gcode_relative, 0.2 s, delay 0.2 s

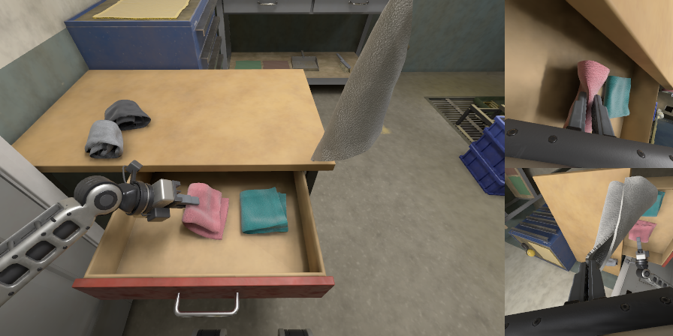R 463 -204 1188, 49 51 -70, -82 -1 -58, 3. L 425 153 746, 39 -58 -72, 1 -78 63, 10. Base. Head 0 49. Camera 118 0 1229, 66 0 -75, 0 -100 0

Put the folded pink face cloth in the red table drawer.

T1 G91 G1 X0.0 Y0.0 Z0.0 A0.0 B0.0 C0.0 S0.0
T2 G91 G1 X1.6 Y3.7 Z-10.9 A1.3 B0.1 C0.0 S5.8
